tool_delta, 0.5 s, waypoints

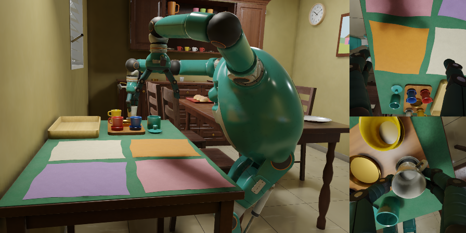R -228 238 1558, 0 100 0, 20 0 98, 43, tips 0 -30 145, 12 29 147, -12 31 147. L -60 103 1043, 0 100 0, -97 0 -23, 126, tips 0 75 145, 12 -74 147, -12 -74 147. Base. Camera 1105, 1 17 98, 100 -4 0

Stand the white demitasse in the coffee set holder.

R500500513500500500486t500513497i500492498m500488498 L500500500 B500500500
